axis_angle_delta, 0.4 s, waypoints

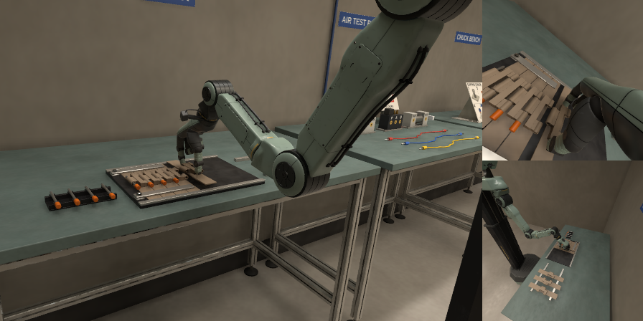R 695 -131 45, -3 0 -100, 96 -28 -3, 54, tips 19 5 149, 19 102 150, 8 54 76, -14 52 68. Camera -80 638 403, 57 -76 -30, -79 -62 7

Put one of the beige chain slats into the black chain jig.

position: 0.2 -0.1 -0.6; rotation: -0.42 -0.91 0.00 0.1; gripper: 3.9; thumb: 0.1 2.1 -0.1; index: 0.3 -2.1 -0.2; middle: 0.0 -0.1 0.1; ring: 0.0 0.0 0.0
